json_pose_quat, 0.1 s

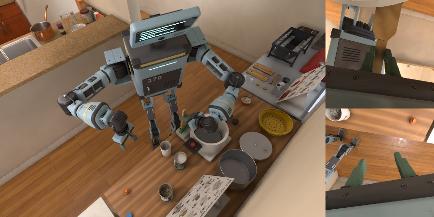R 441 -323 310, 0 0 -100, 71 -70 0, 62. L 350 53 214, -79 -34 -50, 39 -92 0, 21. Base. Camera 982 -256 1209, -60 16 -79, 34 94 -7
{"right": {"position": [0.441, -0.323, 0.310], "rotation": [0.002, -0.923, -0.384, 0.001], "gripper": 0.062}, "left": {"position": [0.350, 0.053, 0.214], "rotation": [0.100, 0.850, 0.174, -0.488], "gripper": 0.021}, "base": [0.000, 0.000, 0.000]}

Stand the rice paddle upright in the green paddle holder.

{"left": {"position": [0.350, 0.053, 0.211], "gripper": 0.000}}
